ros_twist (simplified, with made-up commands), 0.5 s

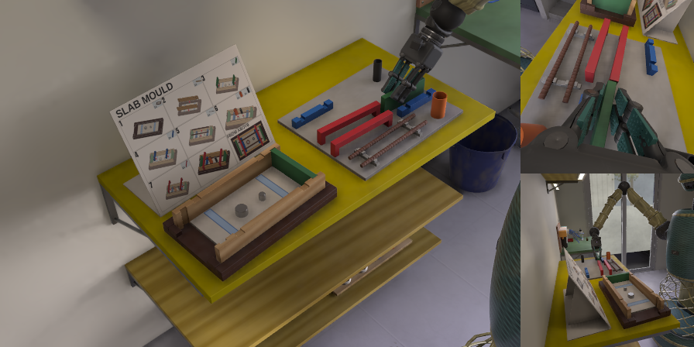R 645 -334 61, 19 67 -72, 96 -28 0, 22. Base. Camera -64 958 1141, 50 -54 -68, -77 -63 -7

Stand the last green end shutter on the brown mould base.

twist: {linear: {x: 0.001, y: 0.000, z: -0.002}, angular: {x: -0.01, y: 0.00, z: 0.00}}
gripper: {position: 0.000}
cmd_vel: {linear: {x: 0.000, y: 0.000}, angular: {z: 0.000}}
